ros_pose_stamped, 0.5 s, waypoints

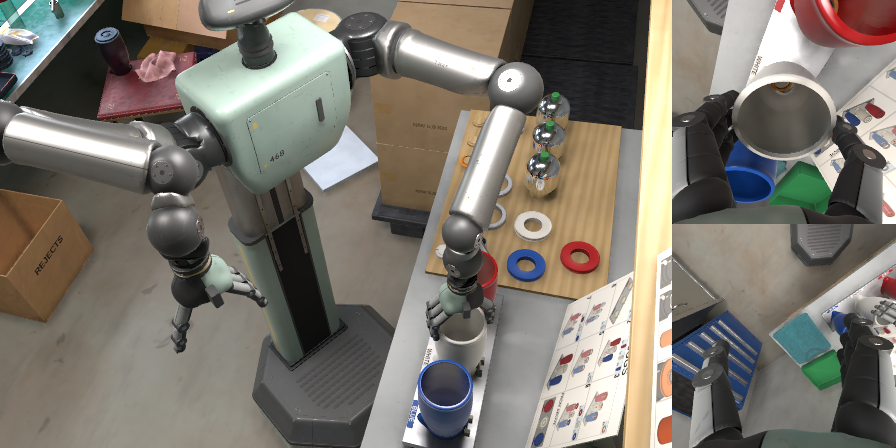R 383 -352 1368, -1 0 -100, 0 100 0, 126, tips 0 -75 145, 23 74 147, 0 74 147, -23 74 147. L 502 96 992, 0 -1 -100, 55 84 -1, 106, tips 0 62 145, 23 -56 147, 0 -61 147, -23 -57 147. Base. Camera 1048 -481 2300, -56 32 -76, 62 78 -12
right_pose: {position: {x: 0.3835, y: -0.3518, z: 1.3676}, orientation: {x: 0.000, y: -1.000, z: 0.001, w: 0.005}}
right_gripper: {position: 0.1261}
right_thumb: {thumb_x: 0.0000, thumb_y: -0.0753, thumb_z: 0.1451}
right_index: {index_x: 0.0230, index_y: 0.0736, index_z: 0.1467}
right_middle: {middle_x: 0.0000, middle_y: 0.0736, middle_z: 0.1467}
right_ring: {ring_x: -0.0230, ring_y: 0.0736, ring_z: 0.1467}
left_pose: {position: {x: 0.5022, y: 0.0963, z: 0.9919}, orientation: {x: -0.285, y: -0.959, z: 0.003, w: 0.000}}
left_gripper: {position: 0.1055}
left_thumb: {thumb_x: 0.0000, thumb_y: 0.0624, thumb_z: 0.1452}
left_index: {index_x: 0.0230, index_y: -0.0565, index_z: 0.1466}
left_middle: {middle_x: 0.0000, middle_y: -0.0609, middle_z: 0.1467}
left_ring: {ring_x: -0.0230, ring_y: -0.0570, ring_z: 0.1471}
base: {forward: 0.0000, left: 0.0000, turn_left: 0.000}

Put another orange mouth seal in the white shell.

right_pose: {position: {x: 0.3830, y: -0.3518, z: 1.3675}, orientation: {x: 0.000, y: -1.000, z: 0.002, w: 0.005}}
left_pose: {position: {x: 0.5023, y: 0.0966, z: 0.9880}, orientation: {x: -0.285, y: -0.959, z: 0.003, w: 0.000}}
left_gripper: {position: 0.0908}
left_thumb: {thumb_x: 0.0000, thumb_y: 0.0305, thumb_z: 0.1452}
left_index: {index_x: 0.0230, index_y: -0.0421, index_z: 0.1471}
left_middle: {middle_x: 0.0000, middle_y: -0.0389, middle_z: 0.1487}
left_ring: {ring_x: -0.0230, ring_y: -0.0420, ring_z: 0.1481}
base: {forward: 0.0000, left: 0.0002, turn_left: 0.000}
